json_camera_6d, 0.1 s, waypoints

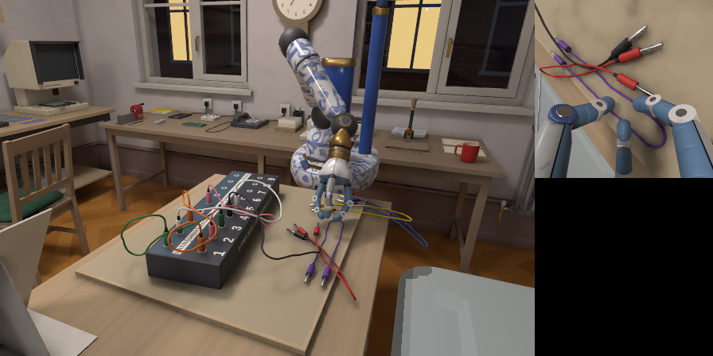R 161 95 925, -21 95 -22, 30 27 92, 26, tips 0 -21 147, 18 10 146, -18 11 147. Base. Camera 478, 1 -93 -36
{"arm": {"position": [0.161, 0.095, 0.925], "rotation": [-0.933, -0.126, 0.339, 0.295, 0.275, 0.915], "gripper": 0.026, "thumb": [0.000, -0.021, 0.147], "index": [0.018, 0.010, 0.146], "middle": [-0.018, 0.011, 0.147]}, "base": [0.000, 0.000, 0.000]}

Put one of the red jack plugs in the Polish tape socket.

{"arm": {"position": [0.170, 0.102, 0.927], "rotation": [-0.969, -0.101, 0.225, 0.197, 0.229, 0.953], "gripper": 0.026, "thumb": [0.000, -0.021, 0.147], "index": [0.018, 0.010, 0.146], "middle": [-0.018, 0.011, 0.147]}, "base": [0.000, 0.000, 0.000]}
